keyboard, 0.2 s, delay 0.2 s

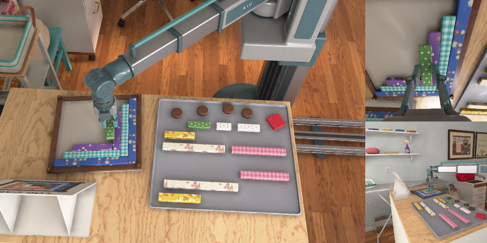R -225 1160 729, 1 100 0, 100 -1 9, 27. Camera 1220, 2 84 54, 100 -3 0

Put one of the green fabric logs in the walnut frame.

> x9
